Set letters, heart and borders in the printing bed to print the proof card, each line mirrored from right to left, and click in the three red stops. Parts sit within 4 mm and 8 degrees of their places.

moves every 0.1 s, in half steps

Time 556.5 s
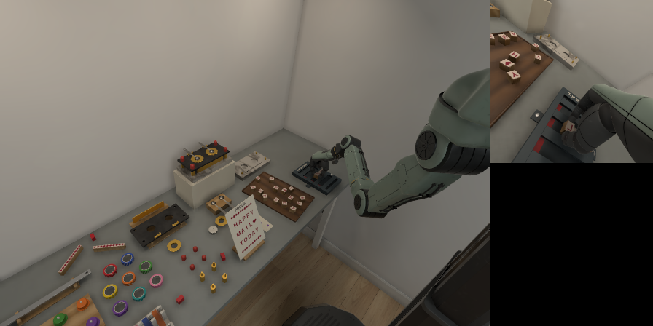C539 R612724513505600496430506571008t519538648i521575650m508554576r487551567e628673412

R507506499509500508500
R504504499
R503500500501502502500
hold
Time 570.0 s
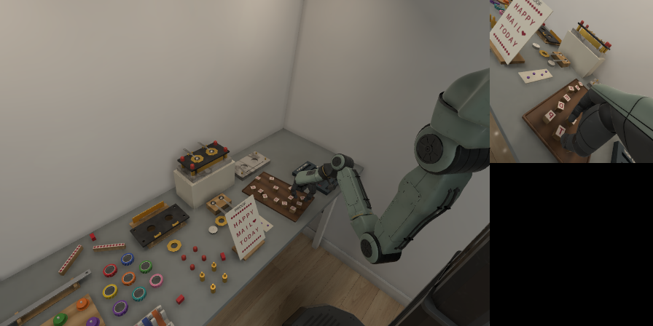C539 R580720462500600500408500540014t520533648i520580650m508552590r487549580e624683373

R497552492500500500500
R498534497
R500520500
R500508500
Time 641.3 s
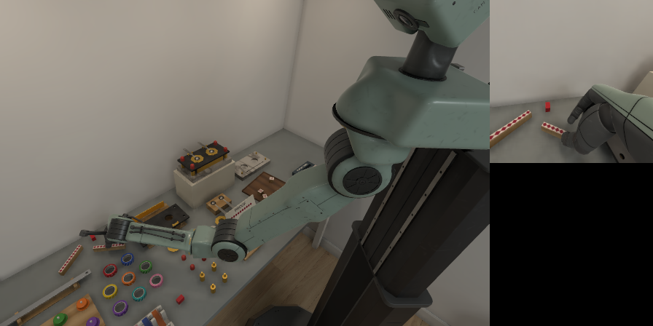C539 R386723398460592493484500599009t519537648i521576650m508553590r487548579e502661360

R490538498
R498522500
R502510500
hold
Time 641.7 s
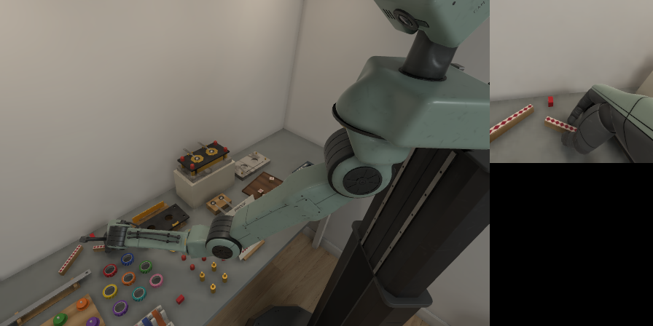C539 R385728398460592493484500599009t519537648i521576650m508553590r487548579e499659360

hold
hold
hold
R500500498t500502500i500496500
R500502500t500504500i501494500
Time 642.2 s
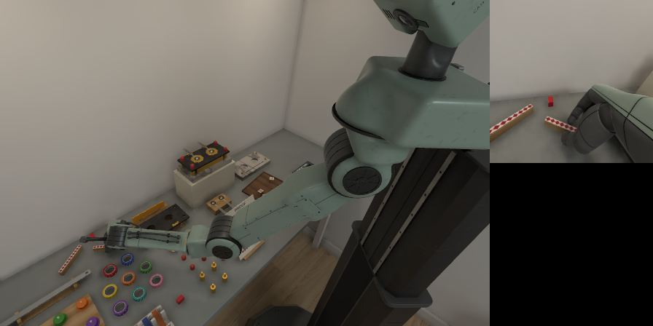C539 R385729398460592493484500599008t519537648i521575651m508553590r487548579e499659360

Rt500504500i501493500
R500500500t500504500i501493500
Rt500504500i501494500
Rt500502499i500496498
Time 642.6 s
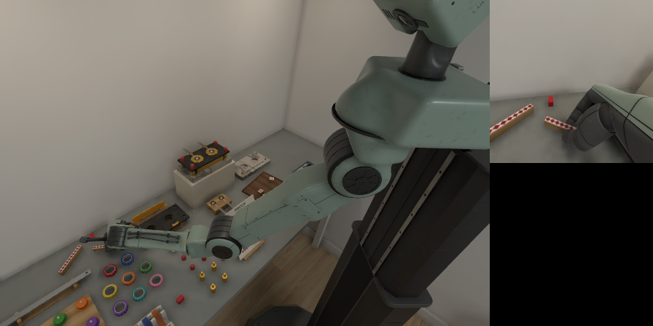C539 R384729398460592493484500599001t520540649i522569651m508553590r487548579e499659360

Rt501507497i501492496m500500497r500500498
R500496500t501513496i502487495m500499496r500500496
R498472500t501514496m500500496
R502446500m500500496r500500496
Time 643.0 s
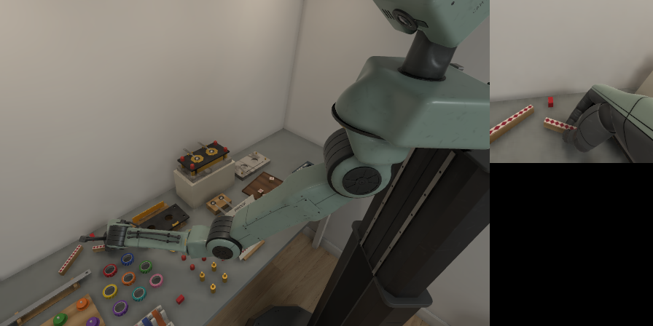C539 R385728398460592493484500599000t519541648i522567650m508552586r487548576e500659360

R511422505501508502500i502487495m500500496r500500497
R522408512503514505500t502512496m500500496r500500497
R542408521506524510500m500500496r500501497
R566420531507536514500
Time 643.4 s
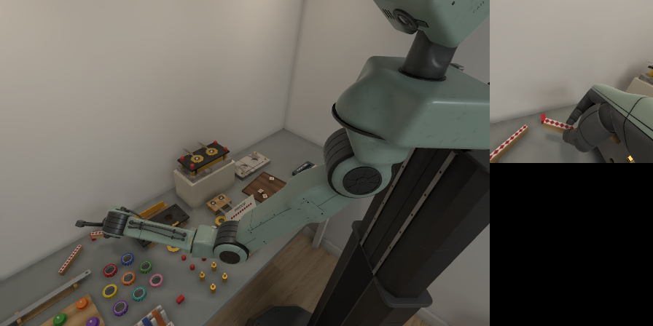C539 R389707400456590500495497600000t519542648i522567650m508553581r487549572e505664359

R587438538508544516500t503513496m500500496r500501497
R602456544509550521500
R612474547509554523500
R615488550511556523500m500501498r500502498
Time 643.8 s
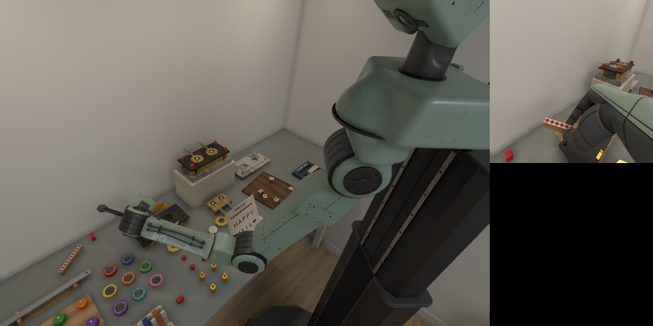C539 R411696410447581523531494595000t519542648i522567650m508553577r487550569e519672357

R615496550511556523500
R617500550511556521500
R617500550511554521500
R618500548511554521500
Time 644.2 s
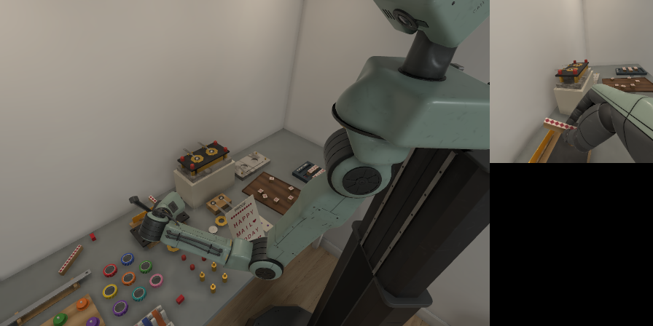C539 R436695422448569550567496575000t519542648i522567650m508554576r487552567e531677356

R617502550512554519500
R617502552510552517500
R614500555506552516500
R611500561504550516500
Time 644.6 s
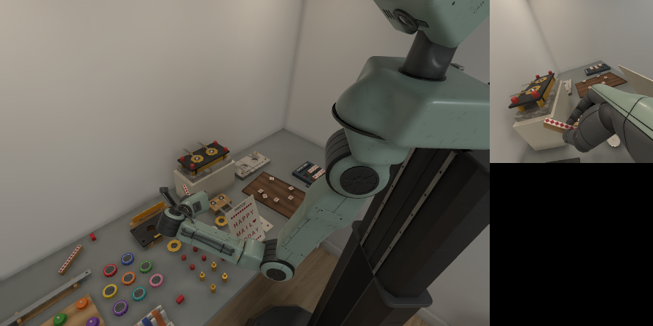C539 R462695434462559571590504544000t519542648i522567650m508554576r487552567e539679357

R607498568503546513500
R603498573499544512500
R602496579495540511500
R601496581492538508500
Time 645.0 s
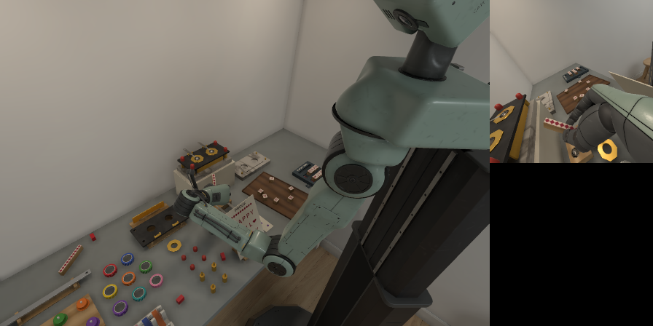C539 R486694450481557580598514514000t519542648i522567650m508554576r487552567e542680361

R602496579490536506500
R604496578488534505500
R607496574486532505500
R611498569486532505500
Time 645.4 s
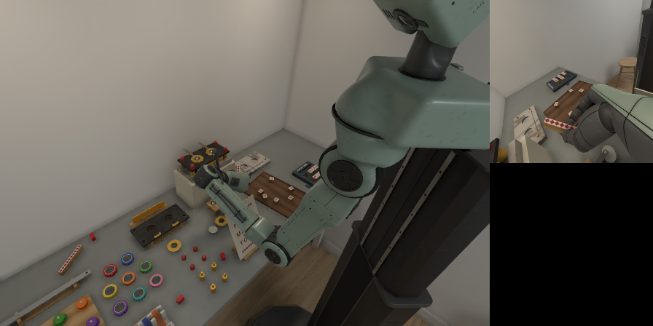C539 R506694465495563578598518491000t519542648i522567650m508554575r487552567e542679370

R617502560487530503500
R621504553487528503500
R622506547487526503500
R623506543487524503500
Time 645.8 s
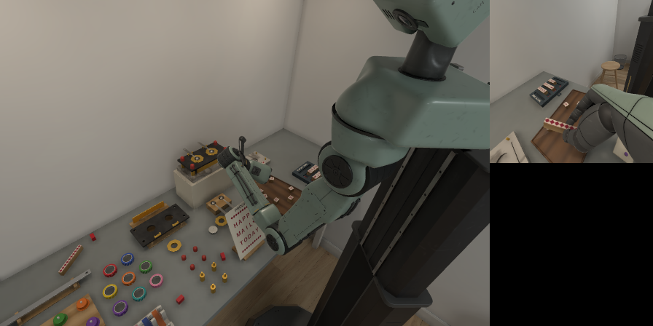C539 R535695478510572569592519467000t519542648i522567650m508554576r487552567e546677378

R626506542485524502500
R627508538485522502500
R627510536484520504500
R627508536486518505500
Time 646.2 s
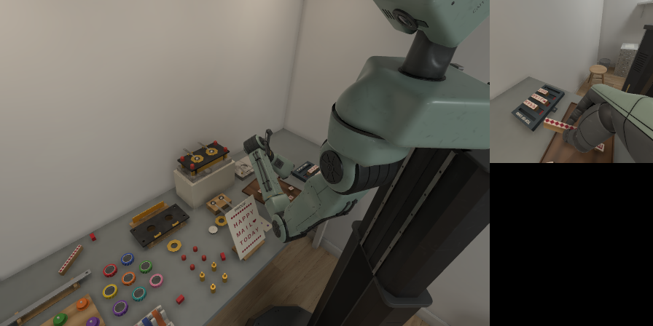C539 R563697486517580558585518451000t519542648i522567650m508554575r487552567e551675388

R629508535486518505500
R630510533486516505500
R630510531486514507500
R630512531486512507500
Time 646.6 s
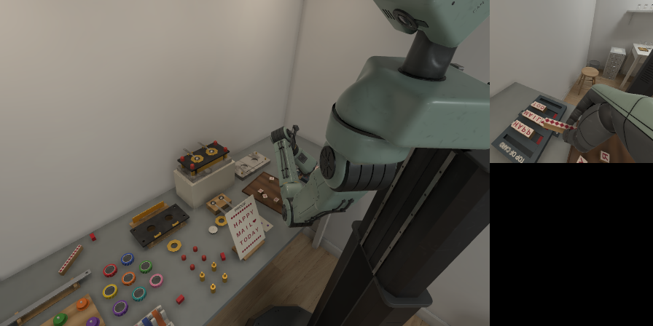C539 R591699492519586547578516439000t519542648i522567650m508554575r487552567e560671399

R631516529488512505500
R629522526490510506500
R622534524490508506500
R613550520490508506500
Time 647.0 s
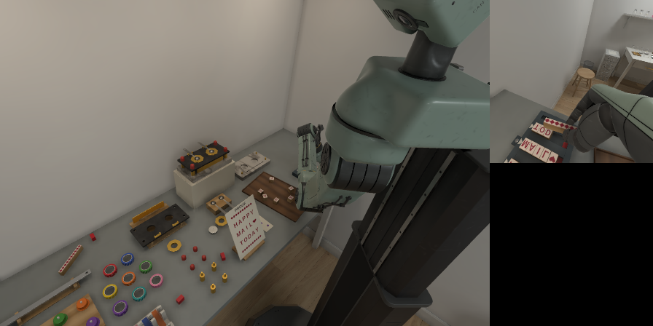C539 R618705498517591538572514432000t519542648i522567650m508554575r487552567e572663410

R581560512495506505500
R540560506
R512546501
R500520498500500498500
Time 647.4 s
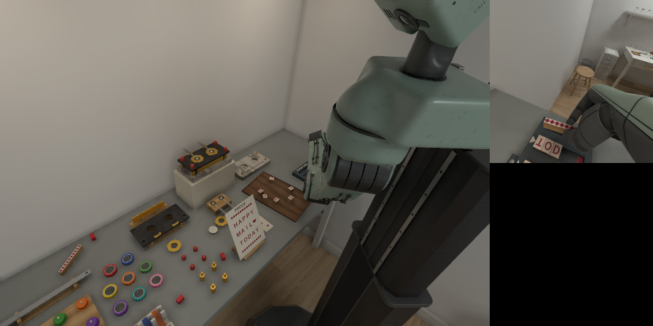C539 R629717500516592535570514430000t519542648i522567650m508554575r487552567e577660414

hold
hold
Rt504513496i502488496
hold
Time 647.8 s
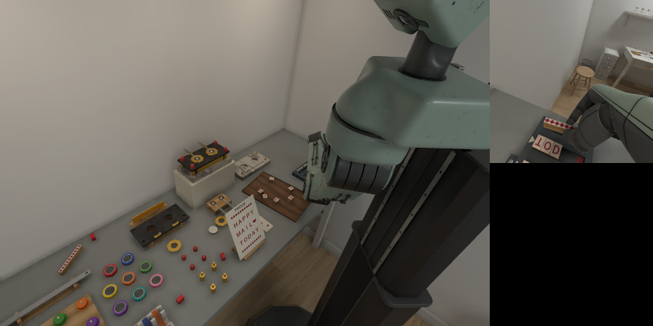C539 R629718499516592535570514430000t519542648i522567650m508554575r487552567e577660414

R500500500
hold
hold
R500516500500508502500
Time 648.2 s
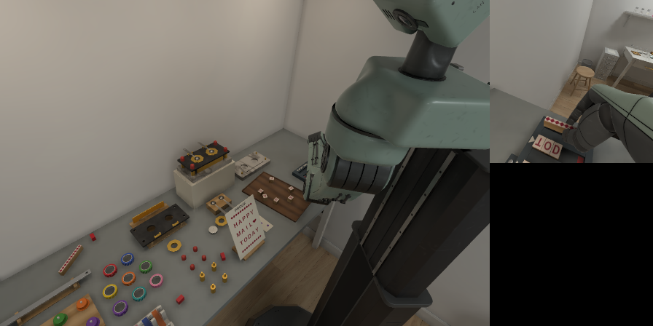C539 R629718499516592535570514430000t520542648i522567650m508554575r487552567e577660414

R500528500498514501500
R500526500498510500500
R500514502500504500500
R504506499
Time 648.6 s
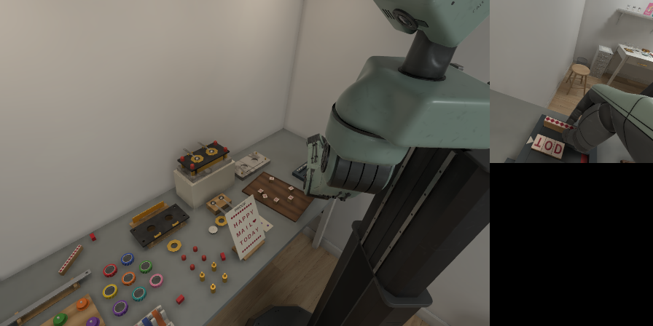C539 R629723500518593532565513425000t520542648i522567650m508554575r487552567e578657418

R509500498
R504502499499500496500
R498504501498500491500
R493504502495500486500
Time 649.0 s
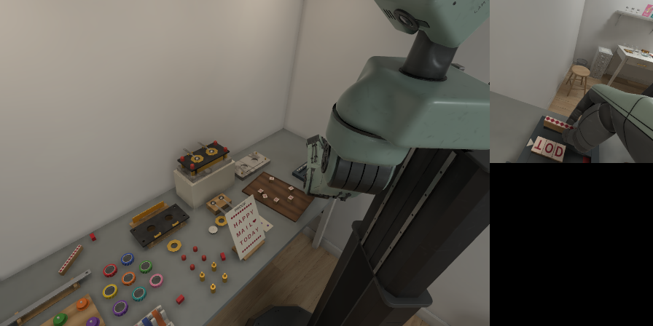C539 R630723499521592532565511425000t520542648i522567650m508554575r487552567e578656418

R491504502492500483500
R493504502493500488500
R494504500494500492500t501512496
R498504501
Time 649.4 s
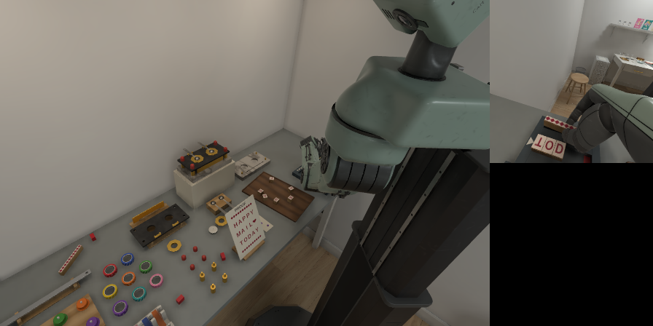C539 R629724500530591527566501425000t521542648i522567650m508554575r487552567e575653422

R498504500
hold
hold
hold
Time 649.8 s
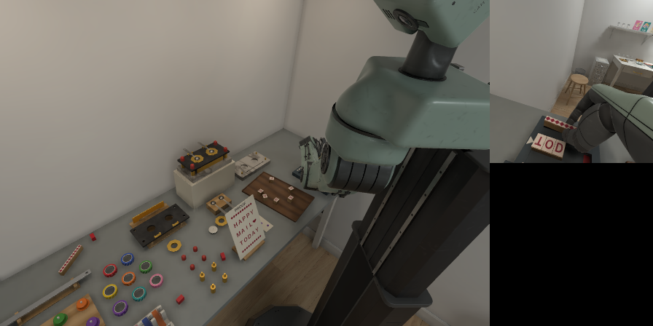C539 R629724500531591527566500425000t521542648i522567650m508554575r487552567e575652423

R500498500
R500488500
R502480499
R500474498
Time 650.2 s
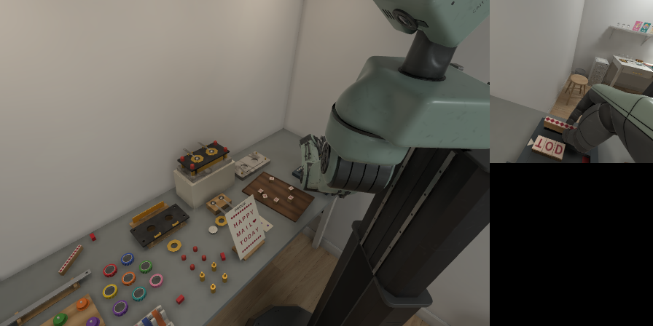C539 R629721500530592527566500425000t520542648i522568650m508554575r487552567e575653422

R500478498
R500482500
hold
hold
